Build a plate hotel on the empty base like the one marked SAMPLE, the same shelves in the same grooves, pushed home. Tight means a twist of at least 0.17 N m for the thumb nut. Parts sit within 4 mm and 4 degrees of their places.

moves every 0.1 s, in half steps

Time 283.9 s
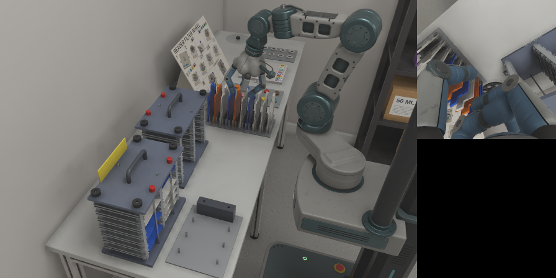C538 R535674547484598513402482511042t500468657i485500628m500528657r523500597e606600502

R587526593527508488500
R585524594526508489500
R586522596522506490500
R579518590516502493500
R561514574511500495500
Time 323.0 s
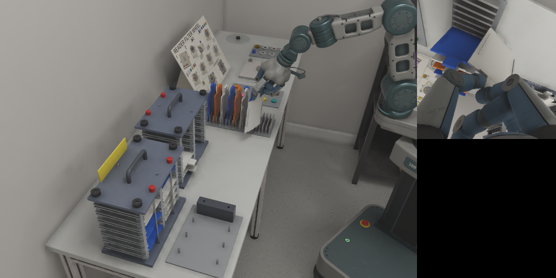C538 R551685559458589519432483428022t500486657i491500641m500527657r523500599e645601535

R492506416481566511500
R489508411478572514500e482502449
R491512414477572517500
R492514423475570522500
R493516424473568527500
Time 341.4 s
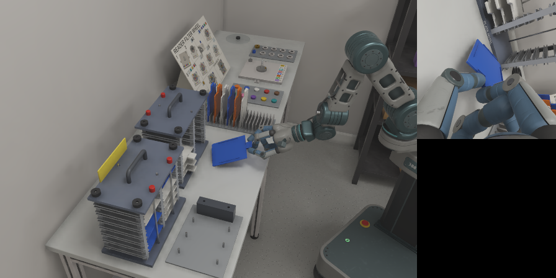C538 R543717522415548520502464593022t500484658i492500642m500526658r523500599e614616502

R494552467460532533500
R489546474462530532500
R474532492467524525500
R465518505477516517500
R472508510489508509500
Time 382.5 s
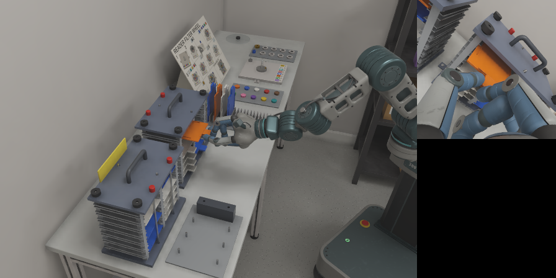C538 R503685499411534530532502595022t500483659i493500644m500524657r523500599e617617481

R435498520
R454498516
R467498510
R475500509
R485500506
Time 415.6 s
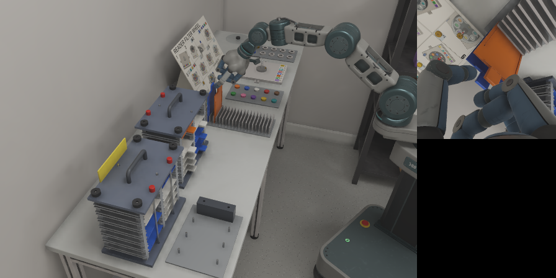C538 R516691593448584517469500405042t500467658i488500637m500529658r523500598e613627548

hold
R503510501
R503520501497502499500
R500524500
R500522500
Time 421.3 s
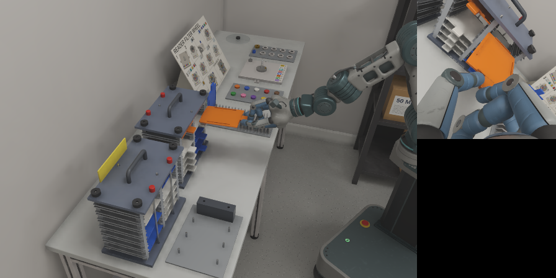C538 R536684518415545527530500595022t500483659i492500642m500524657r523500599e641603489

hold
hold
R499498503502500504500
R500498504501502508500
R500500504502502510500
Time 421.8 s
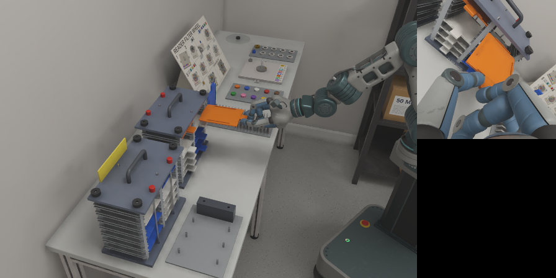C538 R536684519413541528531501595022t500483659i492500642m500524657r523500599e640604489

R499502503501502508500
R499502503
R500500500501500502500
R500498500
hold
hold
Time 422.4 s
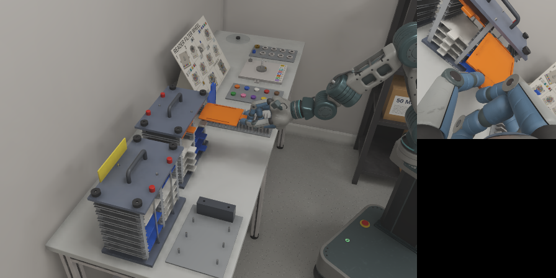C538 R536684519412538528531501595022t500483659i492500642m500524657r523500599e639604489

hold
R493500503
R485500505
R481502506
R483502505
R490500502
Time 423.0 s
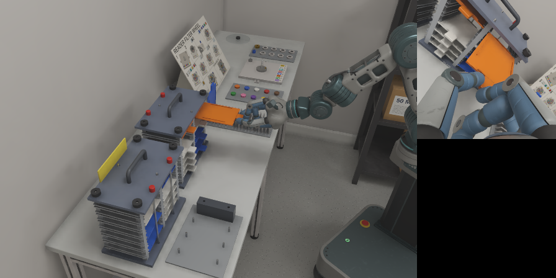C538 R532684520412539528531501595022t500483659i492500642m500524657r523500599e636605490

hold
hold
hold
R479500507
R454500516
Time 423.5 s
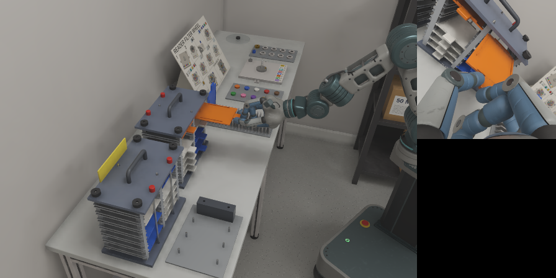C538 R529684521412538528531501595022t500483659i492500642m500524657r523500599e635606491

R432502523
R419500525
R414500527
R418500527498500501500
R435500522
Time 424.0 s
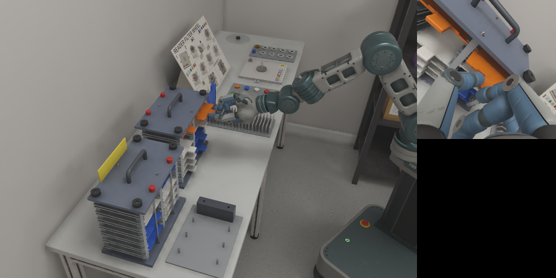C538 R508685528412539528532502595022t500483659i492500642m500524657r523500599e621614496

R454498514
R465498511
R474500509
R485500506
hold
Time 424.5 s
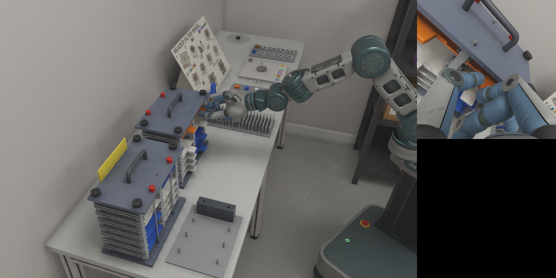C538 R501684531412539528531502595022t500483659i492500642m500524657r523500599e616618499

hold
Ri507500506
Rt500498498i496500494m500504499
Rt500490498i494500493m500508500
Rm500507499
Rt500491497m500507500
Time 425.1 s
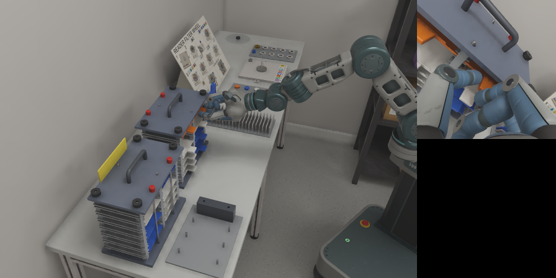C538 R501684531412539528531502595035t500475657i489500638m500530657r523500599e616618499

Rt500488500i497500497m500500501
Rt500492501m500498501
Rt500496502
Rt500501501m500498500
hold
Rm500499500
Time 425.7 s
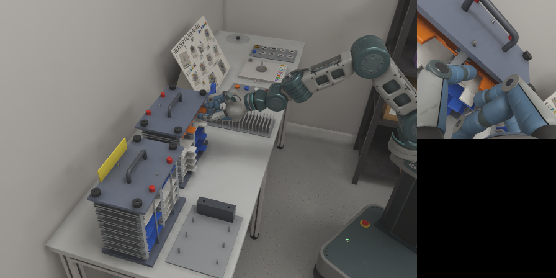C538 R501684531412538528531502595043t500467658i489500637m500529657r523500598e616618499

hold
hold
R529500492505498496500
R556498488514494492500
R557488506536484482500
R543484533555474471500
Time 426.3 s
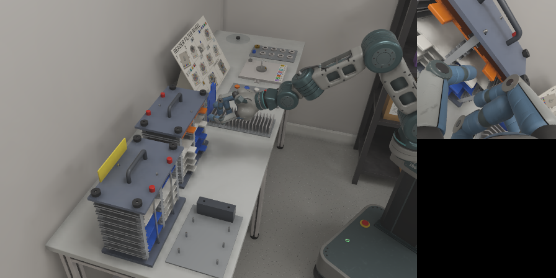C538 R510683531414542528523482596042t500467658i489500637m500528657r523500598e622613498

R525480561564468466500
R512474571567464464500
R504474579568462461500
R499476583566460460500
R498478584564456461500
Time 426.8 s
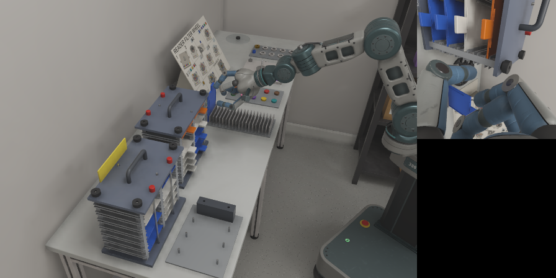C538 R513677551421554529477430567042t500467658i489500637m500528657r523500598e625609509

R496482585564454461500
R492486582563450459500
R490488583560446458500
R490492583558442459500
R492498580558440459500
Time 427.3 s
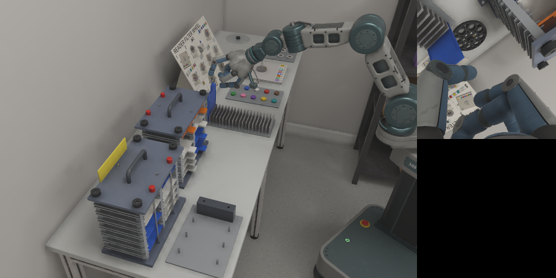C538 R512675573431568527430428501042t500467658i489500637m500528657r523500598e621612525

R490506572557436460500
R490512568553432461500
R491520565551428462500
R491528559552424464500
R489536551551420467500
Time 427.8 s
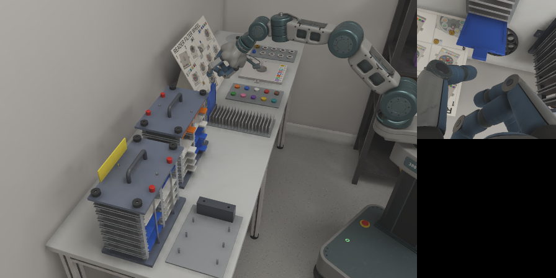C538 R510679588442578521432468434042t500467658i489500637m500528657r523500598e613624543

R491542545547422468500
R495546533533440477500
R496546515520462487500
R497530503511482495500
hold
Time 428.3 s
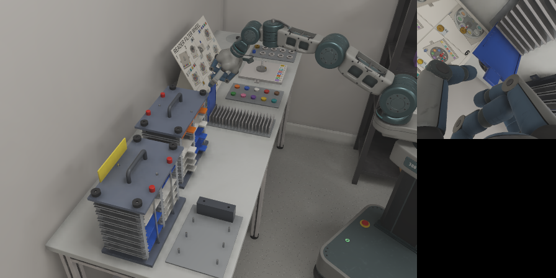C538 R509691595449584517469500405042t500467658i489500637m500528657r523500598e607638552

hold
hold
R500510500
R501520502
R499522503
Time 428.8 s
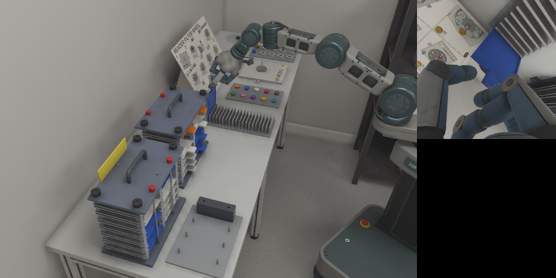C538 R509693595448584517468500405042t500467658i489500637m500528657r523500598e607638552

R500520500
hold
R500504500
hold
hold
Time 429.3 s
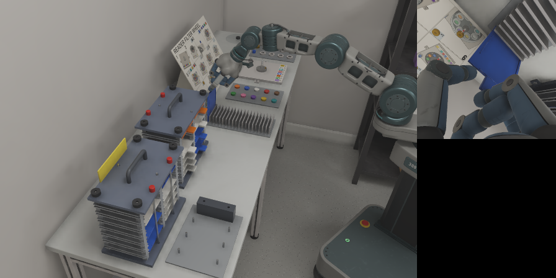C538 R509696596448584517468500405042t500467658i489500637m500528657r523500598e607639552

Rt500511500m500493501
Rt500512501m500488497
Rt500515499m500485494
Rt500517496m500484493
Rt500520493m500485492
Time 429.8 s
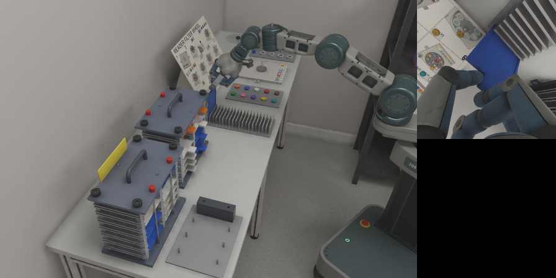C538 R509696596448584517468500405023t500480659i489500637m500521657r523500598e607639552

hold
Rm500483491
Rt500514493m500480490
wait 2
Rt500514494i505500506
hold
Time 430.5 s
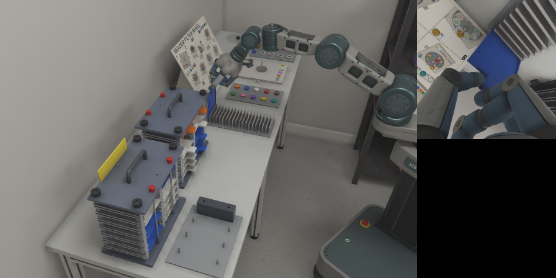C538 R509696596448584517468500405022t500483659i491500640m500524657r523500598e607639552

Ri504500506
Ri502500504
Ri503500505
Ri505500505
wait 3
R494478481
R489454461498502501500
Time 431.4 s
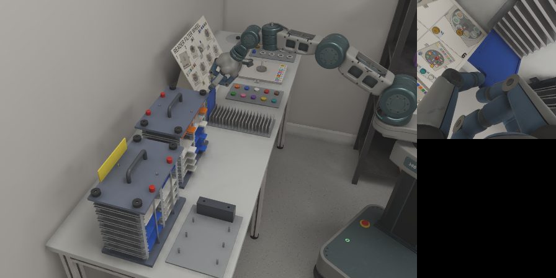C538 R508693593448584517468500405022t500483659i492500643m500524657r523500599e607638551

R492438451493512503500
R505442456485528505500
R534448463471550508500
R565456463456570510500
R588460461451582508500
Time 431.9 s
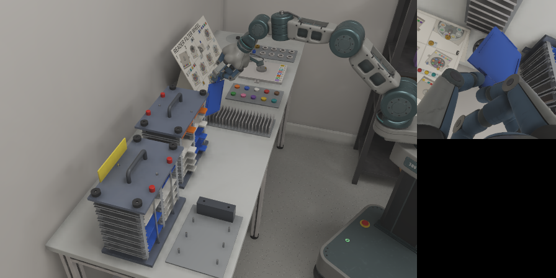C538 R514680583449584518438479424022t500483659i492500643m500524657r523500599e613623541

R595470458449586509500
R589482444453588512500
R582488427456588515500
R572494410460586518500
R564500402463584521500
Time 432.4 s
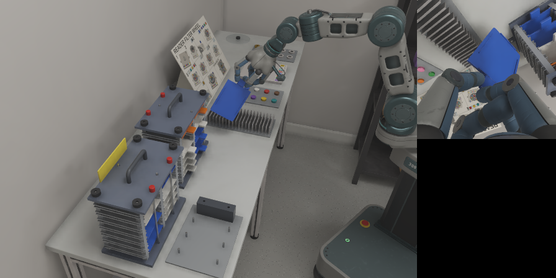C538 R538675563451584523416448512022t500483659i492500643m500524657r523500599e632605521

R557504396467582525500
R549506393470578526500
R538510392472570530500
R526514390471564534500
R514520389469558538500
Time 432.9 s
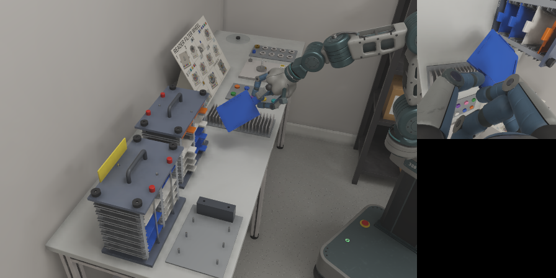C538 R548678535446577534462441571022t500483659i492500643m500524657r523500599e646599498

R502524385468552542500
R488528387467544545500
R477532383466534548500
R466536384463528551500
R457536388460522553500
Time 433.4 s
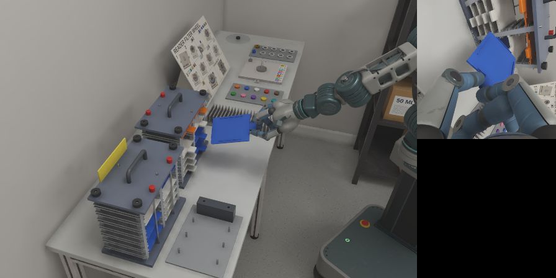C538 R542686504427560534512463592022t500483659i492500643m500524657r523500599e646602481

R449536398454518551500
R445532415453516547500
R443522451462514534500
R446510482477510521500i503500504
R465502500489504509500i505500505
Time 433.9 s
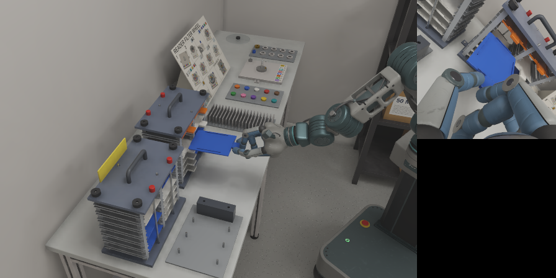C538 R527691490415544528531499595022t500483659i492500643m500524657r523500599e633611472

R486500504i508500507
Ri509500508
R501500502501500502500i511500508
Ri512500509
hold
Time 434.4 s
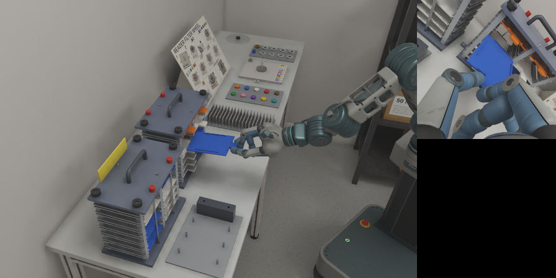C538 R527691490414544527530500595022t500483659i493500643m500524657r523500599e631612472

hold
R498500501500500504500
R499500503501500506500
R501500502501500508500
R501500502501498508500
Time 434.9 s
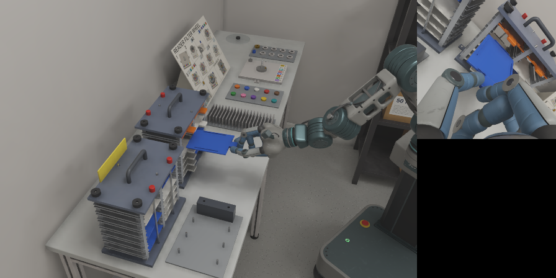C538 R526691490412540527530501595022t500483659i493500643m500524657r523500599e631612472

R501502502501498508500
R500502504501500508500
R501502502
hold
hold
hold
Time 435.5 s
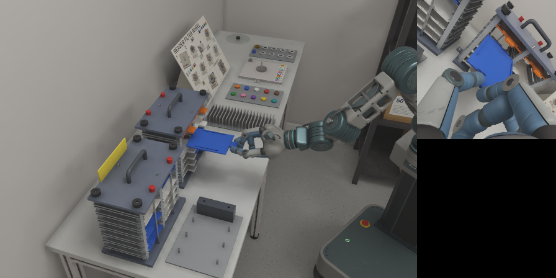C538 R526691491411536527530501595022t500483659i493500643m500524657r523500599e630614471

R500500500501500502500
R501500502502500504500
hold
hold
hold
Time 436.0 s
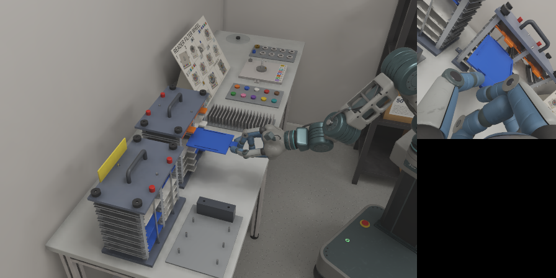C538 R527691491410534528530501595022t500483659i493500643m500524657r523500599e629614471

R494500501
R486500504
R481500506
R483500505499498503500
R490500502
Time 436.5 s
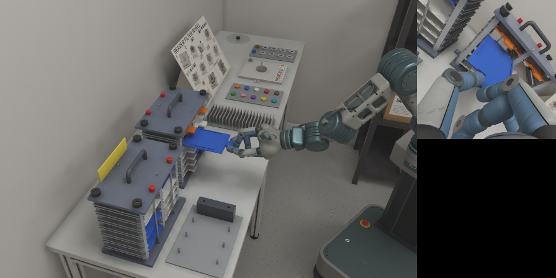C538 R523691492410534527530501595022t500483659i493500643m500524657r523500599e627615472

R496500502500500500500
R500498500
hold
R496500502
R479500507
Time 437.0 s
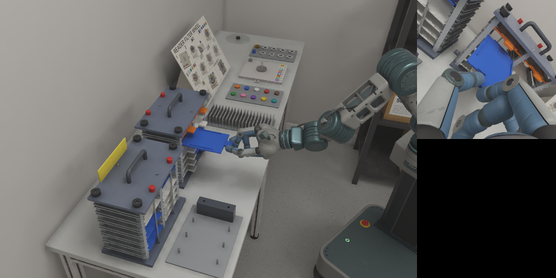C538 R522691492410534527529502596022t500483659i493500643m500524657r523500599e627615472

R458500514
R433500523
R420500526
R414498529
R418498527
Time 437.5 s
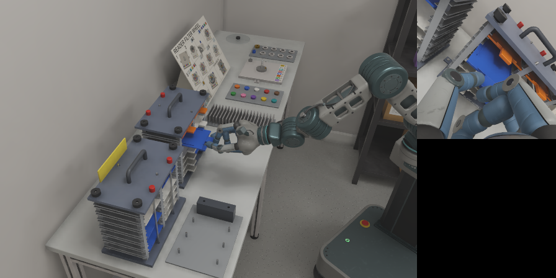C538 R505692498410534528530501595022t500483659i493500643m500524657r523500599e617622478

R435498520500498500500
R453500516
R468498512
R475498509
R485498506
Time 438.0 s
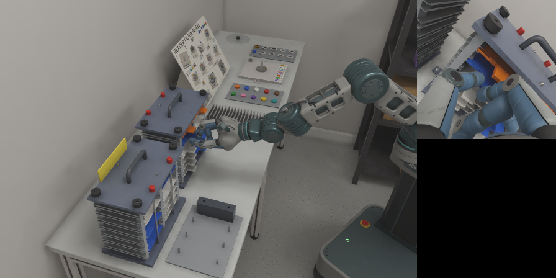C538 R493692502410535527529501596022t500483659i493500643m500524657r523500599e609628482

hold
hold
hold
Rt500498498i495500493m500503499
Rt500490498i492500492m500508500
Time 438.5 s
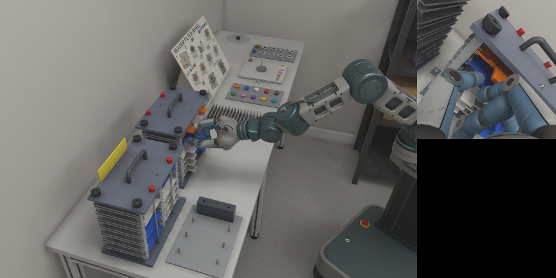C538 R492691503410534527529501596025t500481659i492500642m500525657r523500599e609628483

Ri492500492m500507499
Rt500491497m500507500
Rt500487500m500501501
Rt500492501m500498501
Rt500497502
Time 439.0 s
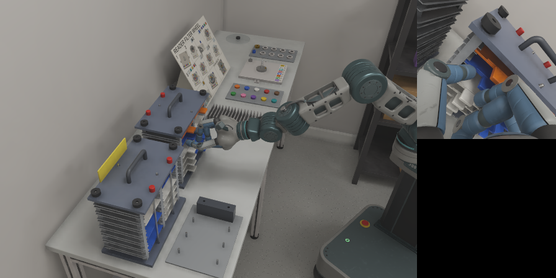C538 R492691503410534527529501596046t500465658i489500638m500530658r523500598e609628483

Rt500502500
hold
Rm500499500
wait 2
R526500491
R554500483
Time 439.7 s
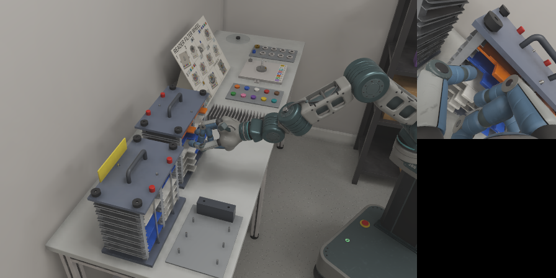C538 R496692501410535526529502596042t500467657i488500638m500528658r523500598e610627482

R563498479
R556500484
R534502492
hold
hold
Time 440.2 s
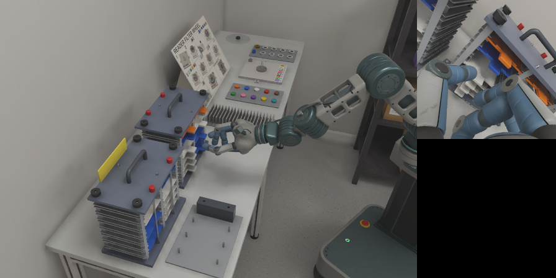C538 R505692498410534527529502596042t500467657i488500638m500528658r523500598e617622478

hold
R524476505501500497500t500498500i516500510m500506500r488500528
R551452511503500492500i542500519r447500558
R576428515504498483500r453500553
R586418517505496476500i528500508r457500539
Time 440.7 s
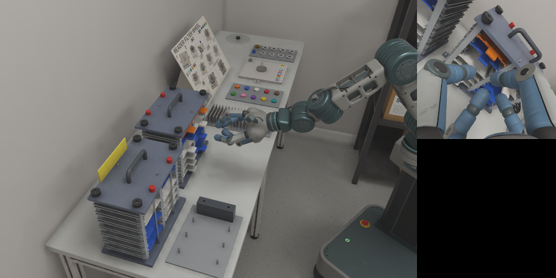C538 R517681500413541527528497596049t500465657i525500656m500534658r486500649e627612480

R591414523508496474500r472500514
R591412528509496476500
R589412529507494475500e615458528
R587414525503490472500r496500501
R574430520501492478500i501500500
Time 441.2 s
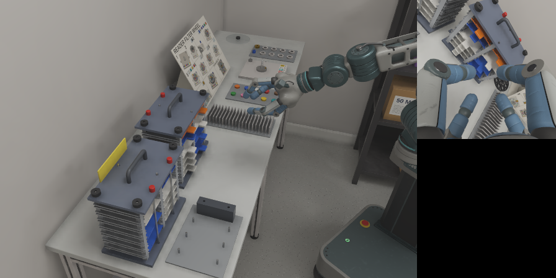C538 R539660506421556525521487597050t500465657i534500657m500534658r466500658e657598485

R555446511501496487500
R530472504499498494500
hold
R501500502499500498500
hold
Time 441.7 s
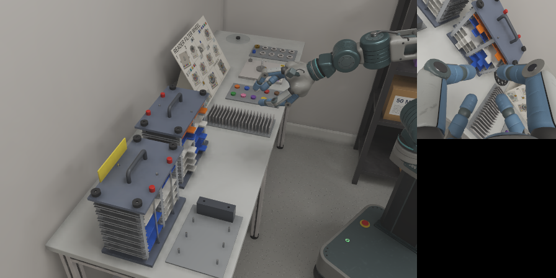C538 R546653507424561523518486597050t500465657i534500657m500534658r465500657e666598486

R500498500
hold
B505500500
B513500500
B521500501
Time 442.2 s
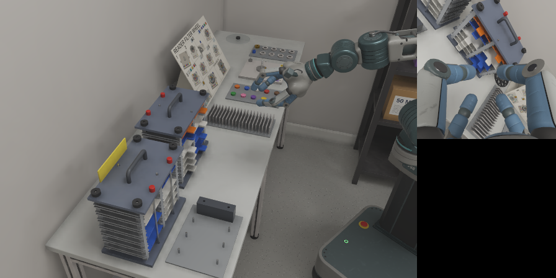C538 R545653506424561523518487597050t500465657i534500657m500534658r465500657e664598484

B529500501
B537500501
B545500501
B551500502
B556500502
